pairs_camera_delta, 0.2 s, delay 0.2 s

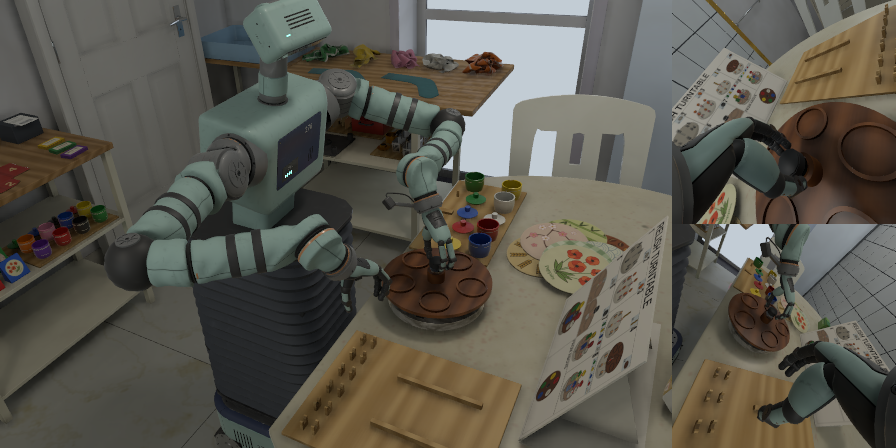R 52 141 1078, 7 84 53, 86 -32 40, 52, tips 13 7 105, 20 72 105, 5 72 105. L 225 82 1297, 6 84 53, -47 -44 76, 39, tips 13 -13 104, 20 -65 105, 5 -66 105. Base. Camera 1637, -7 -84 -53

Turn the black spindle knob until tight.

R: position x=+0 y=+0 z=+0 grip=-1 thumb thumb_x=+0 thumb_y=+0 thumb_z=+0 index index_x=+0 index_y=+0 index_z=+0 middle middle_x=+0 middle_y=+0 middle_z=+0 | L: position x=+0 y=+0 z=-1 rotation rx=-3.0 ry=-38.9 rz=-24.9 grip=+1 thumb thumb_x=+0 thumb_y=+1 thumb_z=+0 index index_x=+0 index_y=+0 index_z=+0 middle middle_x=+0 middle_y=+0 middle_z=+0 | base forward=+0 left=+0 turn_left=+0.0
